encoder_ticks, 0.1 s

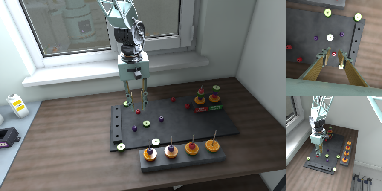R joints 5 49 105 -1 27 -36, 789 -65 91, -2 -1 -100, -53 85 0, 37. Torso joints 234. Base. Camera 218 -412 659, 69 38 -61, 43 -90 -7
2101,2608,3241,2032,2353,1643,37,234,0,0,2048

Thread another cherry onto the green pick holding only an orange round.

2090,2625,3222,2048,2343,1639,37,234,0,0,2048
